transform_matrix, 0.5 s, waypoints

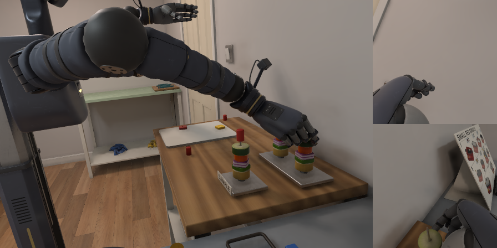R 644 -478 105, 65 4 -75, 9 -100 3, 22, tips 15 20 124, 15 69 125, 7 45 63, -10 42 56, -22 42 51. L 552 16 476, 67 -67 -31, -74 -57 -36, 96, tips 15 12 123, 21 -106 124, 4 -106 125, -13 -107 122, -28 -104 102. Camera 207 -906 324, 30 91 -28, 94 -33 -9
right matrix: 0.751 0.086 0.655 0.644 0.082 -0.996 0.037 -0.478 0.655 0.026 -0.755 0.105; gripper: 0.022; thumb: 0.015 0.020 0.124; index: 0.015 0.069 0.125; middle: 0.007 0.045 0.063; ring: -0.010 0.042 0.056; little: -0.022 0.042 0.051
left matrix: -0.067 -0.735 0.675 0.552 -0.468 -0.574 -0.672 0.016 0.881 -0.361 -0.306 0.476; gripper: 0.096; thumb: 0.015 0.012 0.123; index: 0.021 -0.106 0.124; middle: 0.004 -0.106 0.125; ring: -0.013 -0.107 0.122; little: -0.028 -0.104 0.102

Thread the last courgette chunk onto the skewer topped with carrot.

right matrix: 0.751 0.086 0.655 0.637 0.082 -0.996 0.037 -0.479 0.655 0.026 -0.755 0.112; gripper: 0.029; thumb: 0.015 0.014 0.125; index: 0.015 0.074 0.125; ring: -0.011 0.042 0.057; little: -0.021 0.041 0.052
left matrix: -0.068 -0.735 0.675 0.552 -0.468 -0.574 -0.672 0.017 0.881 -0.362 -0.305 0.476
